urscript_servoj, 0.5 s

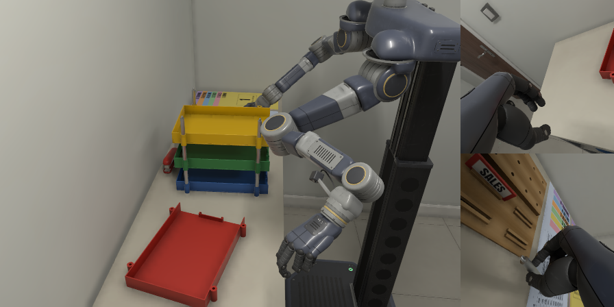R joints 71 64 -125 89 9 -59 68, 450 -410 57, -11 -40 -91, 97 -25 -1, 2, tips 15 35 125, 16 59 126, 7 44 66, -10 42 59, -21 41 53. L joints 19 61 92 101 -14 -88 -84, 304 599 222, 14 10 -99, -81 -57 -17, 28, tips 15 -25 125, 24 -68 126, 7 -69 125, -10 -41 66, -22 -39 60. Torso joints 753. Base. Camera 383 1202 868, 9 -85 -52, -99 -10 0
servoj([1.2465, 1.1195, -2.1852, 1.5530, 0.1608, -1.0372, 1.1925]) # right
rq_move(250) # right
set_thumb([0.015, 0.035, 0.125]) # right
set_index([0.016, 0.059, 0.126]) # right
set_middle([0.007, 0.044, 0.066]) # right
set_ring([-0.010, 0.042, 0.059]) # right
set_little([-0.021, 0.041, 0.053]) # right
servoj([0.3241, 1.0641, 1.6113, 1.7707, -0.2494, -1.5441, -1.4630]) # left
rq_move(181) # left
set_thumb([0.015, -0.025, 0.125]) # left
set_index([0.024, -0.068, 0.126]) # left
set_middle([0.007, -0.069, 0.125]) # left
set_ring([-0.010, -0.041, 0.066]) # left
set_little([-0.022, -0.039, 0.060]) # left
set_torso([0.753])
set_base([0.000, 0.000, 0.0000])

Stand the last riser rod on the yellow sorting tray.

servoj([1.4331, 1.4327, -2.1373, 1.7526, 0.6389, -0.6278, 0.9873]) # right
rq_move(255) # right
set_thumb([0.016, 0.042, 0.122]) # right
set_index([0.017, 0.053, 0.124]) # right
set_middle([0.007, 0.044, 0.067]) # right
set_ring([-0.010, 0.041, 0.059]) # right
set_little([-0.021, 0.041, 0.054]) # right
servoj([0.3228, 1.0627, 1.6127, 1.7684, -0.2485, -1.5407, -1.4628]) # left
rq_move(182) # left
set_thumb([0.015, -0.026, 0.124]) # left
set_little([-0.021, -0.039, 0.060]) # left
set_base([0.000, 0.000, -0.0001])
